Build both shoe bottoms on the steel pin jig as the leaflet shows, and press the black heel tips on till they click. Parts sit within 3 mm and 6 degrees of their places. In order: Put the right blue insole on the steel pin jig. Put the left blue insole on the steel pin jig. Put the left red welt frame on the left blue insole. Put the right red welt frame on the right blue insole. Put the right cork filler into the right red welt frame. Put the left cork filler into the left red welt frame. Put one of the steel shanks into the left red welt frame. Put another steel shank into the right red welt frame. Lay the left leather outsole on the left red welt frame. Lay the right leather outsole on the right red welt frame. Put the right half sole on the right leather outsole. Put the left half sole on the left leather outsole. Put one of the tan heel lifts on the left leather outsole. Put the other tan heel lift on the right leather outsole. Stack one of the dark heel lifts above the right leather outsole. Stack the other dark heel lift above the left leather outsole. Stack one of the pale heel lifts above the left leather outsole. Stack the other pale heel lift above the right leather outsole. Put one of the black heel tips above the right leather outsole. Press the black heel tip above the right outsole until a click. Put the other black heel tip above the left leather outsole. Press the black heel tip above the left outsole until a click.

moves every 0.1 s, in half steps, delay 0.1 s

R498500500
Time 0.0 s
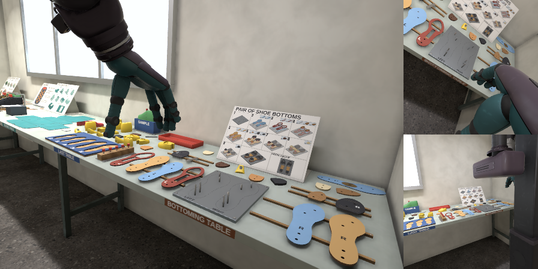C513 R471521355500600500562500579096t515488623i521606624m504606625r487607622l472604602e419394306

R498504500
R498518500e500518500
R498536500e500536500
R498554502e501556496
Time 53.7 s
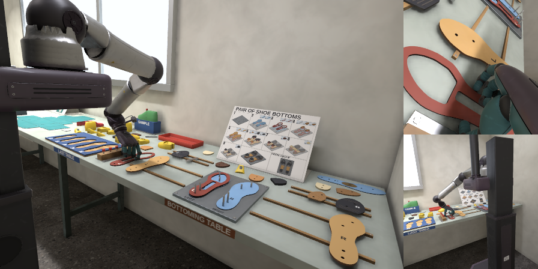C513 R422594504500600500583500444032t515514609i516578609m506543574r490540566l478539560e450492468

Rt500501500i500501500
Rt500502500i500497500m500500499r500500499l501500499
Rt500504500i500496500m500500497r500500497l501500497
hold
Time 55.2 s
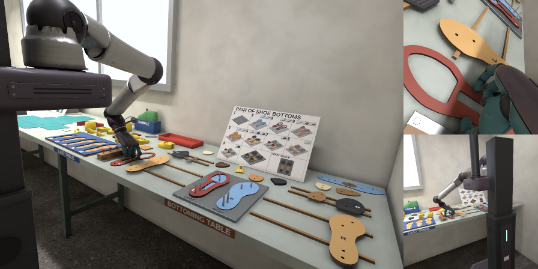C513 R422594504500600500583500444031t516516608i516578608m506544566r490541560l478541554e450492469

R500426498t500504499i501496499r500501499
R505400497i501495498m500500498r500501498l500500498
R519388486
R541394470m500500497r500501498l500501498e563430472
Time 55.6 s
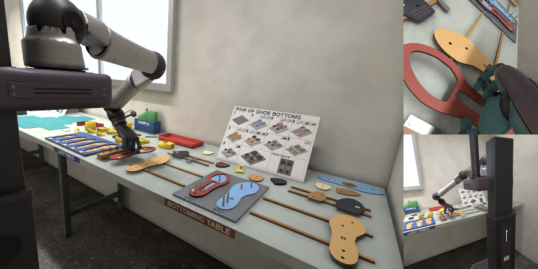C513 R422581504500600500583500444030t516516608i516577608m506544565r490542558l478541553e455482468

R570426449t500505499i500496499r500501498e584444452
R593460434
R608486424
R610496421500502498500
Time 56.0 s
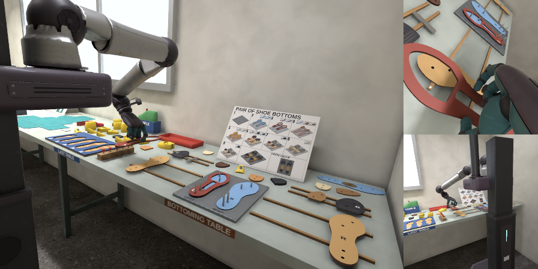C513 R434569496500600500583500444030t516516608i516577608m506544563r490543556l478542551e470473459

R610496421
R610498421502500498500e574470417
R612498421e574472407
R613498419
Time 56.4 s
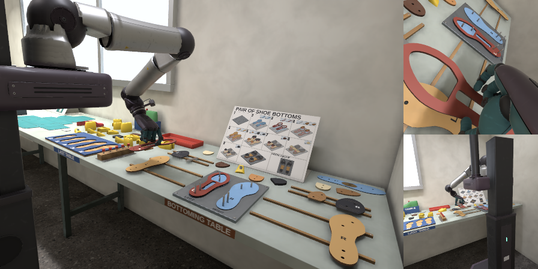C513 R454569482501600501583500444030t516516608i516577608m506544563r490543556l478542551e484467444

R611498419500502498500
R610498421
R610498421e545466403
R612498421
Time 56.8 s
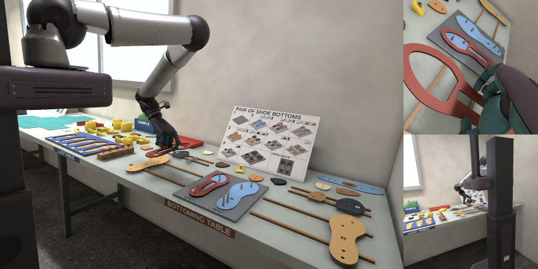C513 R473569469501600502582500443030t516516608i516577608m506544563r490543556l478542551e493461428

R610500421502500498500
R610498421
R610498421e520468402
R610498421e516472403
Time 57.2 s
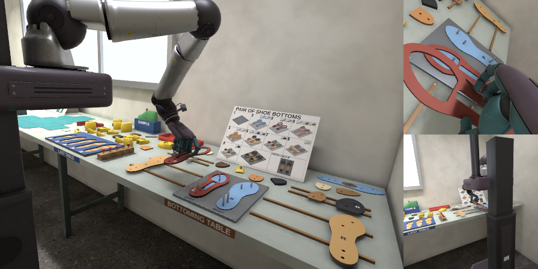C513 R493569456502600503582500443030t516516608i516577608m506544563r490543556l478542551e498455411

R610498421
R610498421500502498500
R610498421
R610500421502500498500e499486426
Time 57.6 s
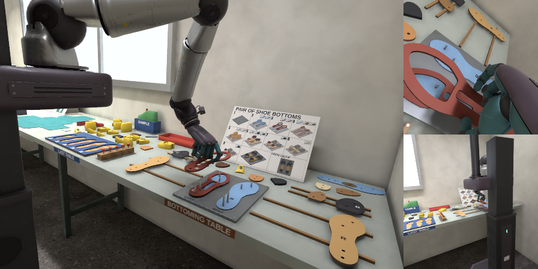C513 R512569442502600503582500443030t516516608i516577608m506544563r490543556l478542551e499451397

R610504423502500498500e499494428
R603512427e499504436
R574538448e505530464
R539560469
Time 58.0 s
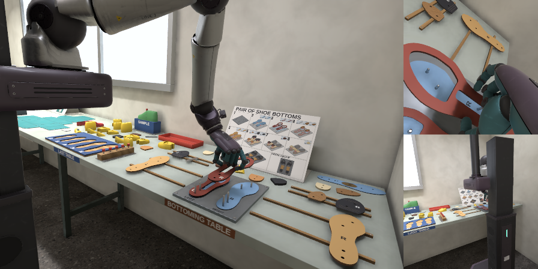C513 R531571429502600504582500443030t516516608i516577608m506544563r490543556l478542551e499451386

R513556488
R503532496500500498500
hold
hold
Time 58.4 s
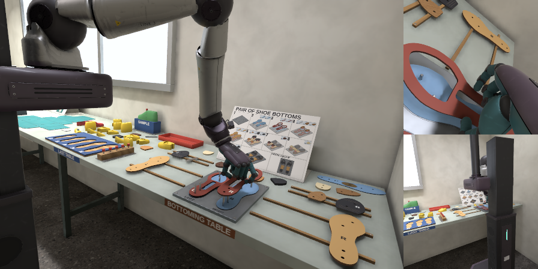C513 R535579427503600504582500443030t516516608i516577608m506544563r490543556l478542551e500457386

hold
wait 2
R496498501
R493498503
hold
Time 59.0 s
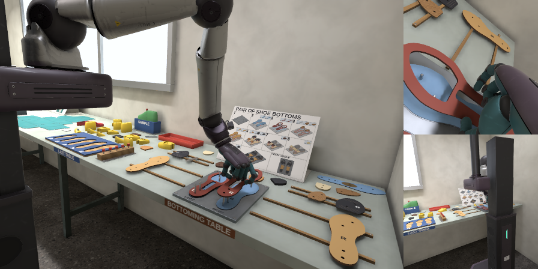C513 R535579427503600504582500443030t516516608i516577608m506544563r490543556l478542551e500457386

hold
R498498500
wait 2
R498500498498496500500i501495498m500501499l500500499
R496504497498492502500
R496506497498492502500
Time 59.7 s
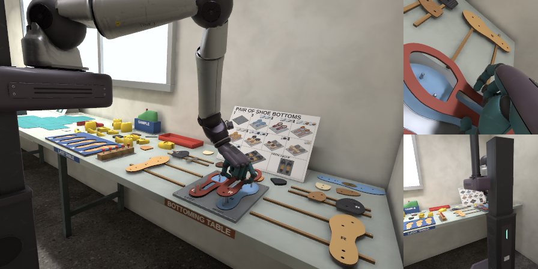C513 R534579427503600504583500444030t516516608i516577608m506545563r490543556l478542551e500457387

R496508499
R498510500
R498512500
hold
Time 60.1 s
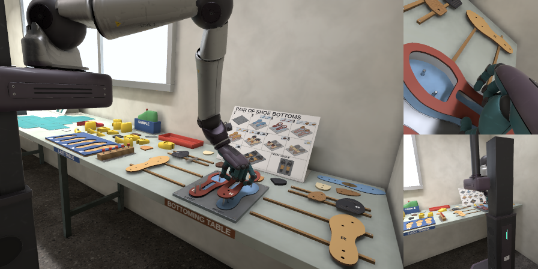C513 R534581427502600503584500446031t516516608i516577608m506545562r490543556l478542551e501458387

R498504500
hold
hold
hold
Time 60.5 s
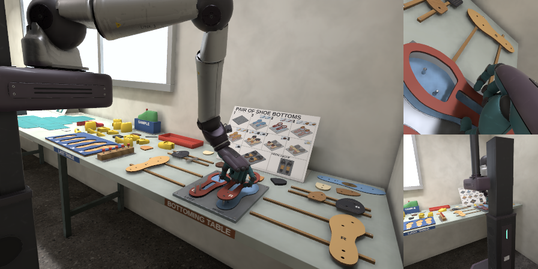C513 R534582427502600503584500446031t516516608i516577608m506545562r490543556l478542551e501459387

R498508500498500502500
R498520500
R498528500495500503500
R498530500495500503500
R500528498495500503500
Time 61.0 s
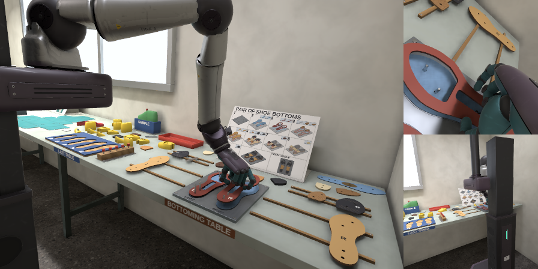C513 R534586427501600501584500446031t516516608i516577608m506545562r490543556l478542551e501462389

R498528498497500504500
R498518498
hold
R498502500
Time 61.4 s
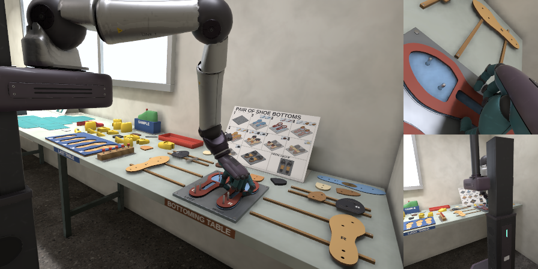C513 R534590427499600499584501446031t516516608i516577608m506545562r490543556l478542551e501465391

hold
hold
R498496500t500504499i501496499
R498494500t500501500i500499500
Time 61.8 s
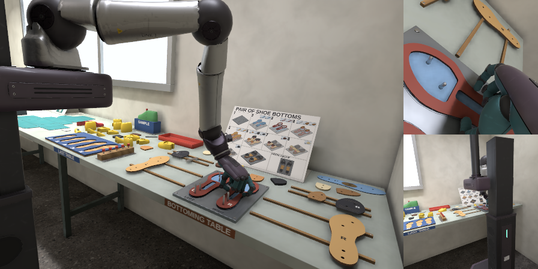C513 R534590427499600499584501446031t516516608i516577608m506545562r490543556l478542551e501466391

R498490500t500499501i500501500
R498490500t499497505i499503504
R498490500t499495508i499505506
R498488500t499496505i499505507m500499505r500499502l501498503
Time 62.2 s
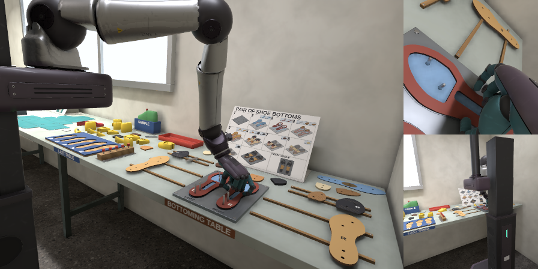C513 R534589427499600499584501446034t515514611i515580610m506545562r490543556l478542551e501464391

R498470500i500503504m500499506r500498506l500499503e498482489
R498448500m500500506r500499504l501498506
R498426498m500500506l500499503
R498416500m500500505r500498503l501498503
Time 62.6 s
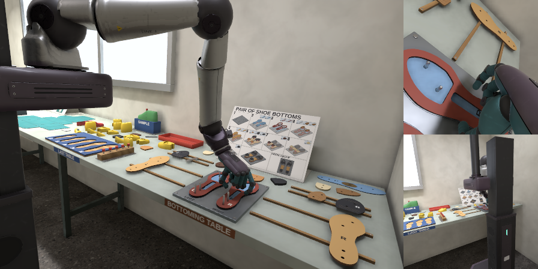C513 R534583427499600499584501446038t515511614i515584615m506545568r490541561l478540555e501459389

R498420500t500499500m500499505r500498504l501499503
R498432500e487448485
R498456500e492472490
Rr500501501l500500501
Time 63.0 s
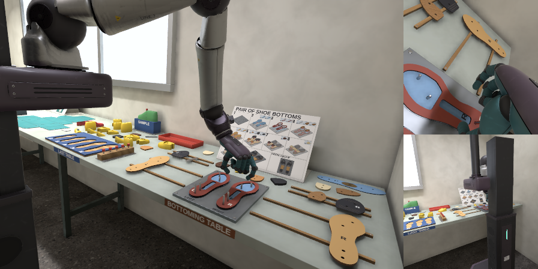C513 R534570427499600500584501446039t515510614i515584615m506544574r490539565l479539558e498449386

Rr500501501
hold
hold
B501498500
B506492500
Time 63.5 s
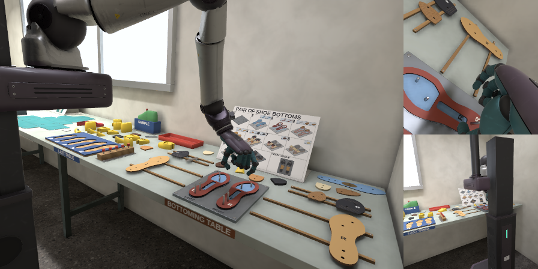C513 R534569427499600499584501446039t515510614i515584615m506544574r490540566l479539559e499448386

B512484500
B519475500
R502502498500500502500 B524467500
R502500498 B530460501
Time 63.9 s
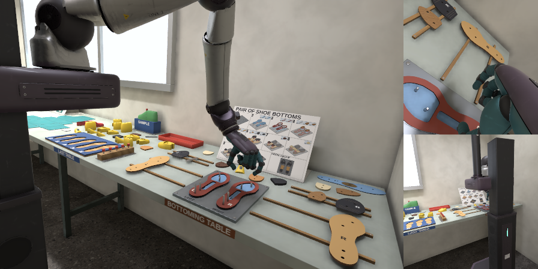C513 R543569427499600499584500446039t515510614i515584615m506544574r490540566l479539559e511448385

B534454501
B537449500
B539446500
B540445500
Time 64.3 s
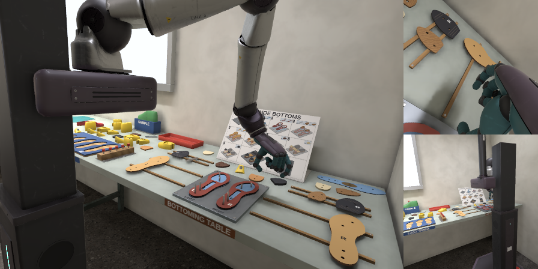C513 R569569426498600499584501446039t515510614i515584615m506544574r490540566l479539559e537448385

B541445501
B540446501
B538448500
B535452500
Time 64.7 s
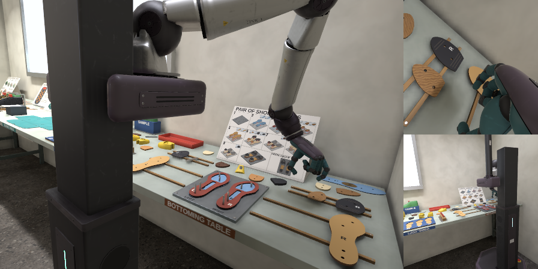C513 R598569425498600499584501446039t515510614i515584615m506544574r490540566l479539559e565448384

B532457500
B527463501
B522471500
B516479500
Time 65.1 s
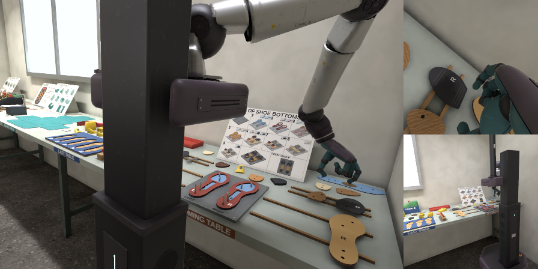C513 R620569425498600499584501446039t515510614i515584615m506544574r490540566l479539559e585448383

B509488500
hold
hold
hold
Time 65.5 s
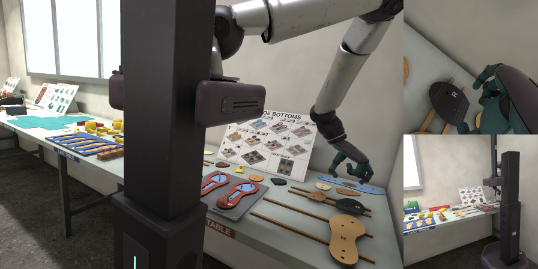C513 R625569424498600499584501446039t515510614i515584615m506544574r490540566l479539559e589448383

hold
hold
hold
hold
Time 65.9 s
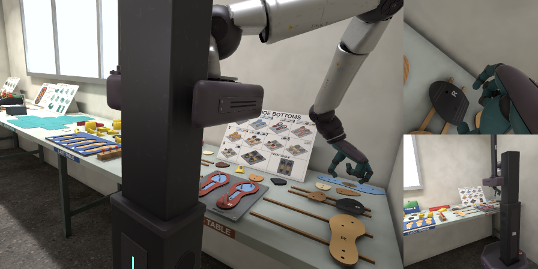C513 R625569425498600499584501446039t515510614i515584615m506544574r490540566l479539559e589448383

R480514510500508498500t500499501i500500501
R463532523500518498500
R443552537500528498500
R436560542500532498500
